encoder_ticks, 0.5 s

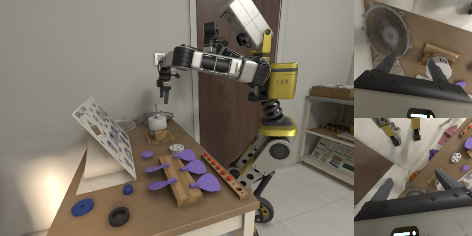R joints 119 5 -75 98 -58 102 -80, 275 48 343, 0 0 -100, 0 100 0, 110. L joints 106 29 -101 84 99 -74 97, 544 101 199, 22 -14 -96, -65 71 -25, 83. Torso joints 379. Base. Camera 54 1016 371, 39 -88 -28, -92 -39 -6
3405,2108,1198,3163,1389,3205,1139,110,3258,2378,894,3003,3171,1205,3153,83,379,0,0,2048

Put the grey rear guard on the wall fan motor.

3405,2108,1198,3163,1389,3204,1139,110,3118,2343,869,2961,3067,1398,3249,46,379,0,0,2048
